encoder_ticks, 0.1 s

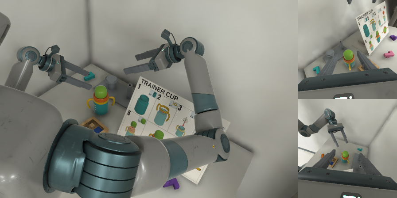R joints 49 35 -29 94 95 -81 138, 667 -138 346, 12 81 -57, 99 -15 -1, 98. L joints 22 5 -4 108 48 -89 142, 652 60 211, 42 -70 -57, -86 -51 -1, 80. Torso joints 920. Base. Camera -168 -324 986, 72 9 -69, 23 -97 12
2605,2450,1719,3118,3123,1122,3618,98,2301,2104,1998,3276,2598,1040,3665,80,920,0,0,2048

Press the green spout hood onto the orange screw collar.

2613,2458,1725,3114,3135,1112,3618,98,2303,2131,2027,3323,2636,994,3689,80,919,0,0,2048
